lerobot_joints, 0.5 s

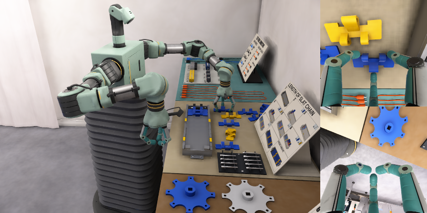R joints 122 79 -110 109 -123 122 -106, 388 -461 214, 0 0 -100, 6 -100 0, 12, tips 0 -14 132, 12 7 132, -12 7 133. L joints 85 41 -103 86 -119 88 -119, 546 270 17, 0 1 -100, -74 -67 -1, 72, tips 0 44 147, 38 -22 146, -38 -22 147. Torso joints 396. Base. Camera 698 -1261 807, -31 84 -45, 94 33 -4
{"right_j1.pos": 121.6, "right_j2.pos": 78.8, "right_j3.pos": -110.3, "right_j4.pos": 108.8, "right_j5.pos": -122.8, "right_j6.pos": 121.6, "right_j7.pos": -105.9, "right_grip.pos": 8, "right_thumb_x.pos": 0.0, "right_thumb_y.pos": -14.1, "right_thumb_z.pos": 132.4, "right_index_x.pos": 11.6, "right_index_y.pos": 6.9, "right_index_z.pos": 132.4, "right_middle_x.pos": -12.1, "right_middle_y.pos": 6.7, "right_middle_z.pos": 132.8, "left_j1.pos": 85.2, "left_j2.pos": 41.5, "left_j3.pos": -102.6, "left_j4.pos": 85.7, "left_j5.pos": -118.9, "left_j6.pos": 88.1, "left_j7.pos": -118.8, "left_grip.pos": 51, "left_thumb_x.pos": 0.0, "left_thumb_y.pos": 44.4, "left_thumb_z.pos": 146.7, "left_index_x.pos": 38.4, "left_index_y.pos": -22.0, "left_index_z.pos": 146.4, "left_middle_x.pos": -38.1, "left_middle_y.pos": -21.9, "left_middle_z.pos": 146.6, "t1.pos": 396.3, "forward.pos": 0.0, "left.pos": 0.0, "turn_left.pos": 0.0}

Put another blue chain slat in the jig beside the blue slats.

{"right_j1.pos": 121.6, "right_j2.pos": 78.8, "right_j3.pos": -110.3, "right_j4.pos": 108.9, "right_j5.pos": -122.8, "right_j6.pos": 121.5, "right_j7.pos": -105.8, "right_grip.pos": 8, "right_thumb_x.pos": 0.0, "right_thumb_y.pos": -14.3, "right_thumb_z.pos": 132.5, "right_index_x.pos": 11.9, "right_index_y.pos": 7.0, "right_index_z.pos": 132.6, "right_middle_x.pos": -12.0, "right_middle_y.pos": 6.6, "right_middle_z.pos": 132.9, "left_j1.pos": 84.6, "left_j2.pos": 41.5, "left_j3.pos": -102.4, "left_j4.pos": 85.8, "left_j5.pos": -119.2, "left_j6.pos": 87.7, "left_j7.pos": -118.5, "left_grip.pos": 45, "left_thumb_x.pos": 0.0, "left_thumb_y.pos": 39.4, "left_thumb_z.pos": 146.7, "left_index_x.pos": 34.4, "left_index_y.pos": -20.0, "left_index_z.pos": 146.4, "left_middle_x.pos": -34.1, "left_middle_y.pos": -19.9, "left_middle_z.pos": 146.6, "t1.pos": 396.4, "forward.pos": 0.1, "left.pos": 0.0, "turn_left.pos": 0.0}
